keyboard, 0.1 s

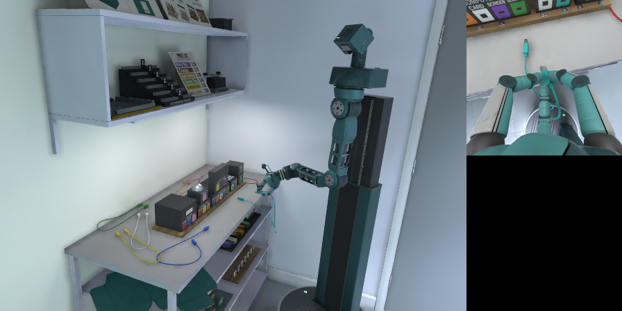R 183 759 1780, -54 76 37, 81 35 47, 10, tips 0 -11 150, 13 8 152, -12 7 152. Base. Camera 1671, 1 30 95, 100 -4 0

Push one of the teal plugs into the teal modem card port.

> x10 B 1 0 -0.6
